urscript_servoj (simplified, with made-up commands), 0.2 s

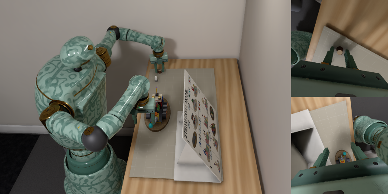R joints 119 30 -86 107 -114 120 -62, 454 -98 209, 0 0 -100, -98 -18 0, 70. L joints 112 104 -107 111 116 -100 -27, 336 543 27, -1 0 -100, 91 42 -1, 34. Torso joints 233. Base. Camera 835 -980 1152, -29 71 -64, 95 30 -10
right: servoj([2.0770, 0.5204, -1.4995, 1.8712, -1.9859, 2.0990, -1.0860])
right: rq_move(93)
left: servoj([1.9524, 1.8236, -1.8746, 1.9423, 2.0178, -1.7472, -0.4632])
left: rq_move(177)
set_torso([0.233])
set_base([0.000, 0.000, 0.0000])

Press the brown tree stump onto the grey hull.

left: servoj([1.9524, 1.8226, -1.8738, 1.9411, 2.0193, -1.7485, -0.4629])
left: rq_move(255)
